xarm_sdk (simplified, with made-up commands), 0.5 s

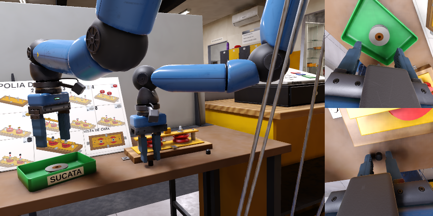R 424 1 27, 0 0 -100, -40 -92 0, 29. L 579 205 103, 0 0 -100, 37 -93 0, 70. Base. Camera -65 460 245, 68 -72 -12, -73 -68 -5
right.set_servo_cartesian([424.0, 1.3, 27.1, 179.9, -0.2, -23.4])
right.set_gripper_position(258)
left.set_servo_cartesian([579.0, 205.4, 103.3, -179.9, 0.2, 21.5])
left.set_gripper_position(629)
base.move(0.0, 0.0, 0.0)

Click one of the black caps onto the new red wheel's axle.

right.set_servo_cartesian([424.6, 2.7, 14.8, 180.0, -0.3, -23.4])
right.set_gripper_position(0)
left.set_servo_cartesian([579.0, 205.4, 103.2, -179.9, 0.2, 21.4])
